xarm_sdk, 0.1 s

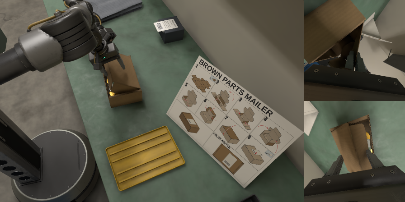R 520 23 143, 29 0 -96, -96 0 -29, 71. L 540 110 129, 40 -86 -31, 61 0 79, 7. Base. Camera 520 -661 899, 13 54 -83, 97 -23 0
right.set_servo_cartesian([519.9, 22.8, 142.9, -163.3, 0.1, -89.9])
right.set_gripper_position(548)
left.set_servo_cartesian([539.8, 110.3, 129.3, 111.5, 32.0, 36.5])
left.set_gripper_position(56)
base.move(0.0, 0.0, 0.0)

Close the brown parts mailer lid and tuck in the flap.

right.set_servo_cartesian([519.1, 22.2, 126.4, -162.3, 0.1, -90.1])
right.set_gripper_position(542)
left.set_servo_cartesian([532.2, 109.8, 119.8, 106.4, 26.3, 33.8])
left.set_gripper_position(0)
